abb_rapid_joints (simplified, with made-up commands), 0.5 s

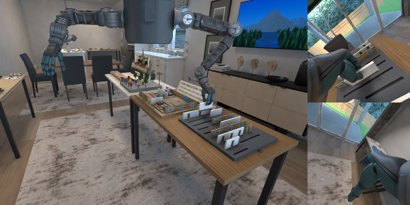R joints 78 110 -97 128 -116 39 -151, 391 -471 1207, 0 0 -100, 100 -1 0, 96, tips 15 -12 123, 21 106 124, 4 106 125, -13 107 122. L joints 0 84 -74 127 -24 -62 127, 245 394 974, 6 3 -100, -90 -44 -7, 3, tips 15 -37 124, 24 -55 126, 6 -55 125, -10 -42 56. Torso joints 618. Base. Camera 1227 17 1366, -93 2 -37, 1 100 2
T_ROB_R: MoveAbsJ [78.2,110.2,-96.6,127.7,-115.5,39.4,-150.8], v10, fine, tool0;
T_ROB_R: g_MoveTo 96.0;
T_ROB_R: Set_thumb [15.0,-12.0,123.1];
T_ROB_R: Set_index [21.1,105.7,124.2];
T_ROB_R: Set_middle [4.0,106.3,125.3];
T_ROB_R: Set_ring [-12.5,106.7,121.6];
T_ROB_L: MoveAbsJ [0.0,84.3,-73.7,126.7,-24.1,-62.0,127.1], v10, fine, tool0;
T_ROB_L: g_MoveTo 3.2;
T_ROB_L: Set_thumb [15.1,-36.9,124.2];
T_ROB_L: Set_index [23.6,-55.0,125.5];
T_ROB_L: Set_middle [5.8,-55.1,125.4];
T_ROB_L: Set_ring [-9.9,-42.5,55.9];
Set_torso [618.2];
Set_base [0.0,0.0,0.0];

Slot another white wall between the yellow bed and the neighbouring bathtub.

T_ROB_R: MoveAbsJ [78.2,110.2,-96.5,127.7,-115.5,39.4,-150.9], v10, fine, tool0;
T_ROB_L: MoveAbsJ [-10.0,80.5,-83.9,131.2,-41.3,-76.3,135.4], v300, fine, tool0;
T_ROB_L: g_MoveTo 0.0;
T_ROB_L: Set_thumb [17.1,-52.2,118.9];
T_ROB_L: Set_index [22.1,-47.8,122.7];
T_ROB_L: Set_middle [5.5,-48.3,122.4];
T_ROB_L: Set_ring [-9.8,-42.1,56.6];
Set_base [-0.1,0.1,0.0];
